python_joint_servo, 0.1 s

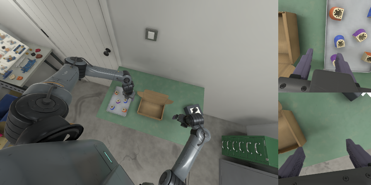R joints 16 -6 -5 76 -51 -89 -142, 497 -95 185, 4 9 -100, 33 -94 -7, 94. L joints 36 55 -75 91 -59 -25 -43, 347 327 119, -5 -4 -100, -38 93 -2, 53. Torso joints 697. Base. Camera 199 43 985, 26 29 -92, 73 -68 0
right.servo_j([0.281, -0.100, -0.082, 1.328, -0.886, -1.562, -2.483])
right.gripper.move(0.094)
left.servo_j([0.634, 0.955, -1.316, 1.591, -1.032, -0.437, -0.754])
left.gripper.move(0.053)
torso.move(0.697)
base.move(0.000, 0.000, 0.000)

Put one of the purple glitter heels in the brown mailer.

left.servo_j([0.626, 0.958, -1.283, 1.510, -1.029, -0.386, -0.677])
